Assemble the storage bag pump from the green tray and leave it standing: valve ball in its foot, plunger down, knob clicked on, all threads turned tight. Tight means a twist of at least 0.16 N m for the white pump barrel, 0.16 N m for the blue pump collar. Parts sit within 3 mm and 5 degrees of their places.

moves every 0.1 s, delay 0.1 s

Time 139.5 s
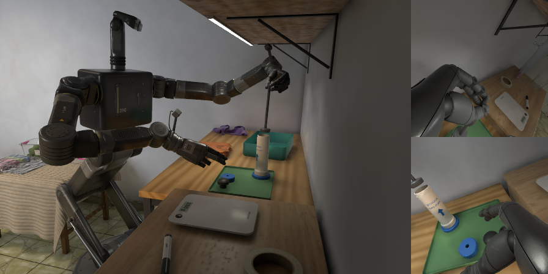C513 R504580501554556563576500435096t515488623i524606624m506606626r490540566l479539559e394553444 L561516525440547435427500568004t516464624i524444625m506444626r490457556l478458551e518530617

hold
hold
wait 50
L496498501
L493498501
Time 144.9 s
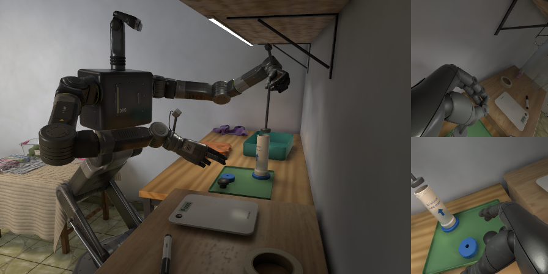C513 R504580501554556563576500435096t515488623i524606624m506606626r490540566l479539559e394553444 L561516525440547435427500568004t516464625i524444625m507444626r490457556l478458551e518530617

L493499502
L495501501
L498503501
L499504500
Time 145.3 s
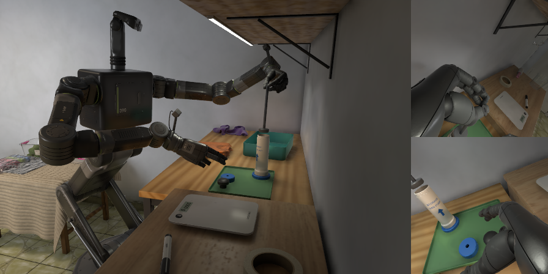C513 R504580501554556563576500435096t515488623i524606624m506606626r490540566l479539559e394553444 L559516525440547435427500568004t516464625i524444625m507444626r490457556l478458551e518531619

L499504500
L498504500
L498504500
L498503500
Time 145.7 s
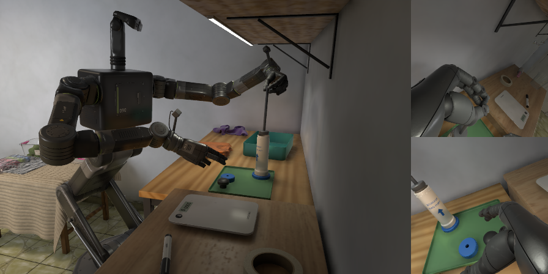C513 R504580501554556563576500435096t515488623i524606624m506606626r490540566l479539559e394553444 L559518525440547435427500568004t516464625i524444625m507444626r490457556l478458551e518532619

L499502500
L499502500
L499502500
L498503500
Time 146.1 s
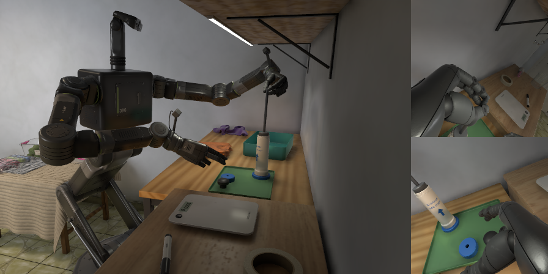C513 R504580501554556563576500435096t515488623i524606624m506606626r490540566l479539559e394553444 L559520525440547435427500568004t516464625i524444625m507444626r490457556l478458551e518533620

L498502500
hold
hold
hold
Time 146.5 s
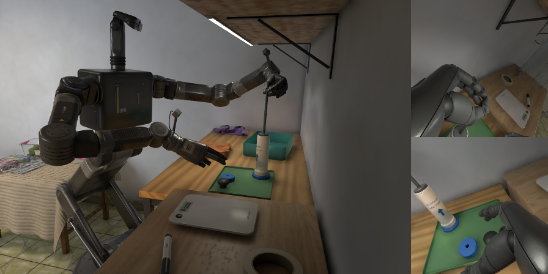C513 R504580501554556563576500435096t515488623i524606624m506606626r490540566l479539559e394553444 L559521525440547435427500568004t516464625i524444625m507444626r490457556l478458551e518533620

hold
L498503499
L498509499
L498520498501500500500
L497529498502500499500
L497538497
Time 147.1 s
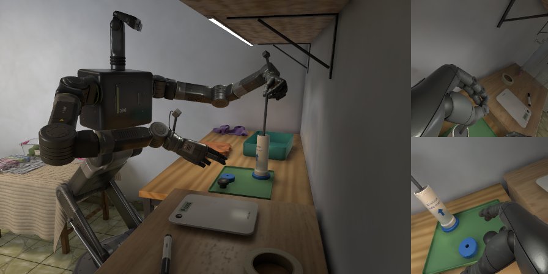C513 R504580501554556563576500435096t515488623i524606624m506606626r490540566l479539559e394553444 L559524525440547436427500568004t516464625i524444625m507444626r490457556l478458551e517535620

L497542497502500499500e495517506
L497544497502500499500
L497544497502500499500
L497538497502500499500
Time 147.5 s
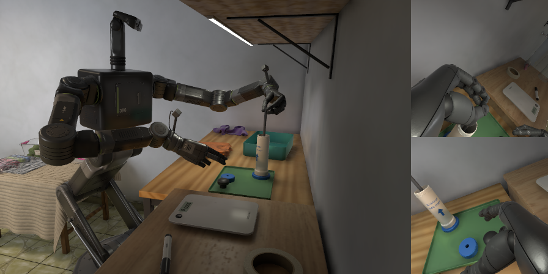C513 R504580501554556563576500435096t515488623i524606624m506606626r490540566l479539559e394553444 L558541524440549437427499568004t515464625i524444625m507444626r490457556l478458551e516542622

L498532497
L498522498
L498514500
L499506501
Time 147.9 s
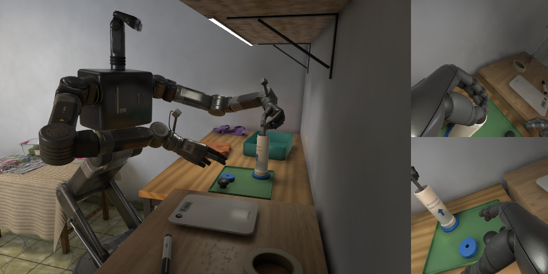C513 R504580501554556563576500435096t515488623i524606624m506606626r490540566l479539559e394553444 L558554523440551438427498568004t515464625i524444625m507444626r490457556l478458551e514547622

L499503500
L499501500
hold
hold
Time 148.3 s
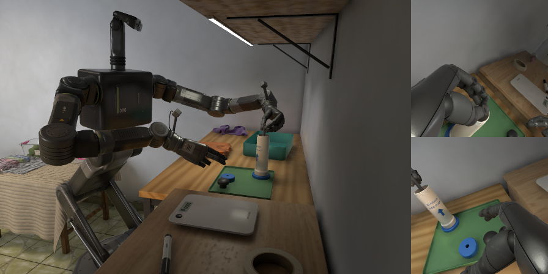C513 R504580501554556563576500435096t515488623i524606624m506606626r490540566l479539559e394553444 L558556523440551438427498568004t516464625i524444625m507444626r490457556l478458551e514549622

L499499500
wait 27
Lt501489497i498506497
Lt500496499i499502499m500501499
Lt500501500i500499500m500499500
Lt500501500m500499500
Lt500502500i500498500m500498500
Lt500502500i500498500m500497500
Lt500505500i500495500m500494500r500501501l500501501
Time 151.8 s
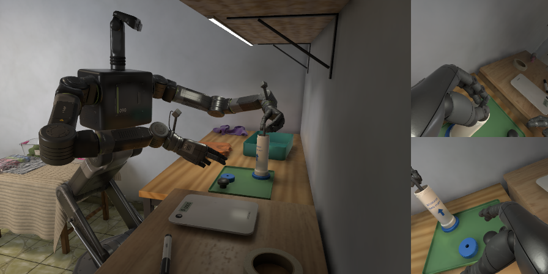C513 R504580501554556563576500435096t515488623i524606624m506606626r490540566l479539559e394553444 L558556523440551438427498568008t515466625i524443625m507443626r490457556l478458551e514549622

Lt500508500i500491500m500491500r500502503l501502503
Ll501502506
Lr500501506l501501503
Ll501502503
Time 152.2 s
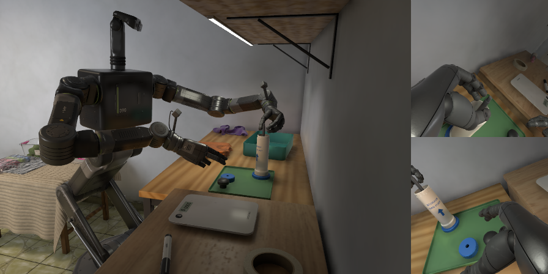C513 R504580501554556563576500435096t515488623i524606624m506606626r490540566l479539559e394553444 L558556523440551438427498568023t515473625i524435625m507434625r490459559l478460554e514549622

Ll501501503
Rt500508502i500498501m500498500 L499498500r500500502l501501503
R494499498t500514502i500492501m500492500 L500494502r500500502l500500502
R487499495t500517501i500489501m500488500 L502488504r500500502l500500502
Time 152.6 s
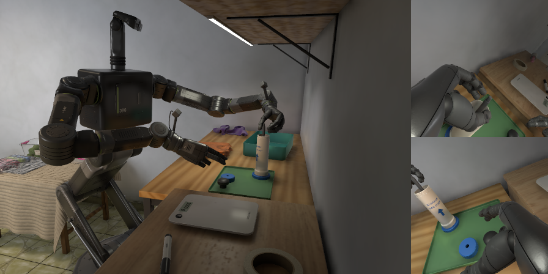C513 R504580501554556563576500435096t515489623i524605624m506606626r490540566l479539559e394553444 L558556523440551438427498568026t515474625i524433625m507433626r490459563l479461558e514549622

R476499491t500512500i500488500m500489500 L505478508500499500500r500500502
R468499488500500499500t500503500i500489500m500488500 L505472511501498500500t500501500i500498500m500498500
R469499488t500504500i500499500m500499500 L494474515505495499500t500507500i500493500m500493500
R476499491t500511500i500496501m500495500r500500498l500501499e474500498 L479482516509491499500t500512500i500488500m500488500e496482535
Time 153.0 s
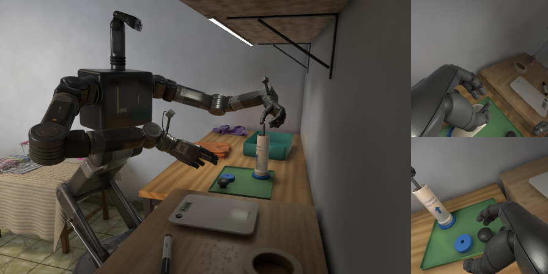C513 R497580498554556563576500434071t515506624i524591625m506592626r490540566l479539559e386552441 L560550526441551437426498567027t515474625i524433625m507432626r490459566l479461560e514546623

R487498495t500502500i500497500r500500499l500501500e485502500 L465491517513488498500t500516500i500484500m500484500
Rt500504500i500497500 L458495518514486498500t500515500i500485500m500485500
Rt500495500i500498499m500497500r500500501l500500501 L455497517514485498500
L456497516514485499500
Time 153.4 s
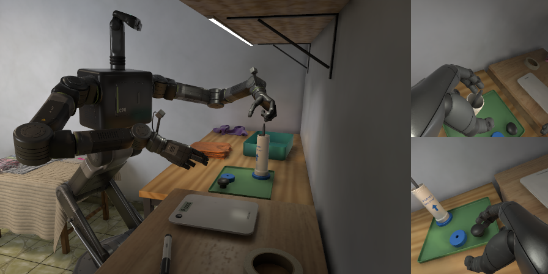C513 R491579496555556563576500435062t515510625i524587626m506588626r490540565l479540559e378552441 L550546532451562438417491555059t515490625i524416626m507416626r490459566l479461560e512538638

L455498515515485499500
L457499515515485498500
L461503511515485498500
L467508505514485498500
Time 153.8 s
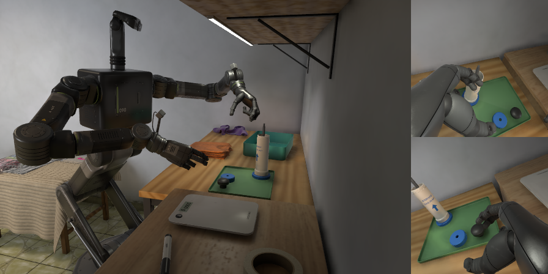C513 R491579495554556563576500435063t515508625i524586625m506586626r490540566l479539560e378552441 L534546538465574442408484535068t515495625i524412625m507412626r490459566l479461560e509532648

L475516496515485499500
L481522488515485499500
L488528481515485499500
L492532476515485498500
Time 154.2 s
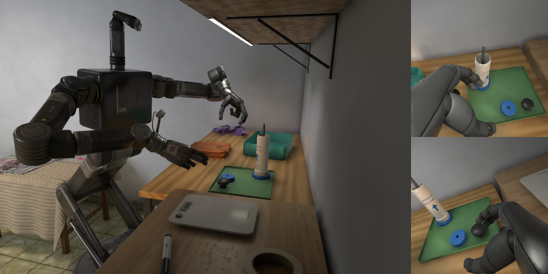C513 R491579496554556563576500435063t515507625i524586625m506586626r490540566l479539560e379552441 L524552538478585451402482512068t515495625i524412625m507412626r490459566l479461560e512531640

L495536474515484498500e513507441
L495536474515484498500
L495536474515485498500
L495537474515485498500e501506439
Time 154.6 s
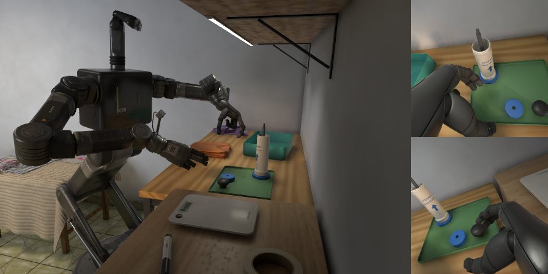C513 R491579495554556563576500435063t515507625i524586625m506586626r490540566l479539560e379552441 L523565530489593465402484488068t515495625i524412625m507412626r490459566l479461560e517534619

L495537474515485498500e498497440
L496537474515484498500e495490440
L496536474515485498500e490488440
L497537475514485498500e485490439
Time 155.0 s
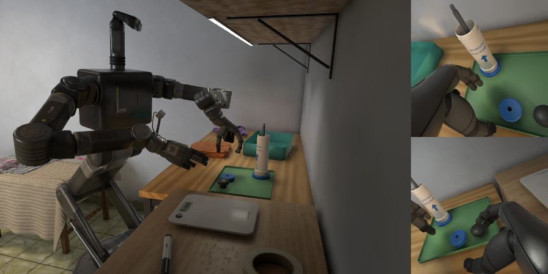C513 R491580495554556563576500435063t515507625i524586625m506586626r490540566l479539560e379552441 L522578521495598481406489469068t515495625i524412625m507412626r490459566l479461560e517534596

L497533480512488498500e484491449
L498530486508491498500e486493461
L499520493504495499500e491496477
hold
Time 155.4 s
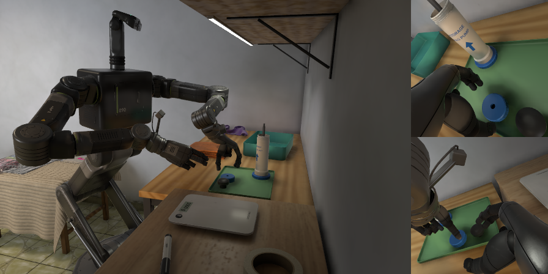C513 R491580495554555563576500435063t515507625i524586625m506586626r490540566l479539560e378552441 L521594512500600499413499450068t515495625i524412625m507412626r490459566l479461560e512531577

hold
L500499502500500500500
hold
hold
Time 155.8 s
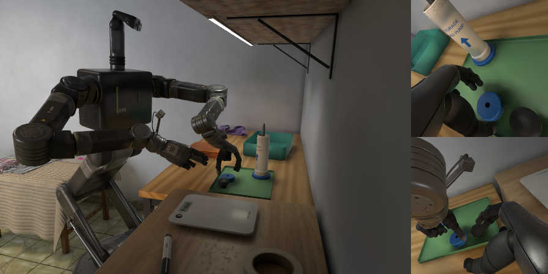C513 R491579495554555563576500435063t515507625i524586625m506586626r490540566l479539560e378552441 L521596512500600500414500448068t515495625i524412625m507412626r490459566l479461560e511531574

hold
hold
R500500502 L500499501
L501500502
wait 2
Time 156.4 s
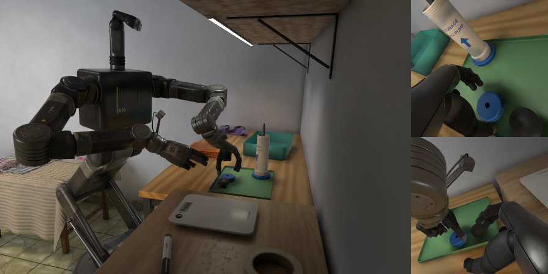C513 R491580495554555563576500435063t515507625i524586625m506586626r490540566l479539560e379552441 L521596512500600501414500448068t515495625i524412625m507412626r490459566l479461560e511531574

hold
L499507501
L499515501
L499518501
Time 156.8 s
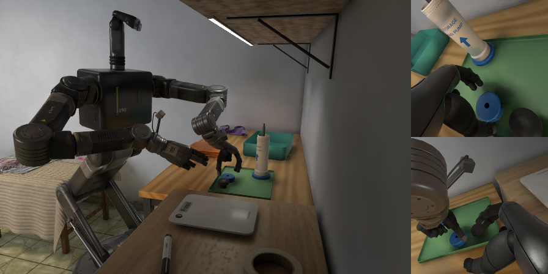C513 R491580495554555563576500435063t515507625i524586625m506586626r490540566l479539560e379552441 L521598512500600500414500448068t515495625i524412625m507412626r490459566l479461560e511531574

L499514501
hold
hold
L500499501
